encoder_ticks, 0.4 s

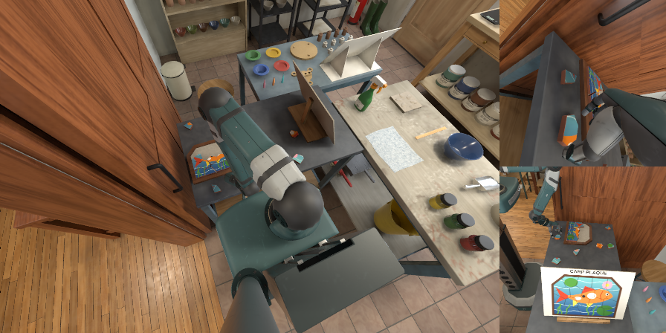R joints -14 79 134 -76 -37, 368 65 35, 28 -31 -91, 74 67 0, 44, tips 15 6 124, 15 87 125, 6 43 74. Torso joints 875. Base. Camera -3 149 965, 40 -17 -90, -40 -92 0
1894,2943,3574,1180,1624,44,15,6,124,15,87,125,6,43,74,875,0,0,2048

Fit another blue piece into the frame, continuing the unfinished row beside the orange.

1895,2949,3569,1180,1623,42,15,9,124,15,84,125,6,43,74,875,0,0,2048
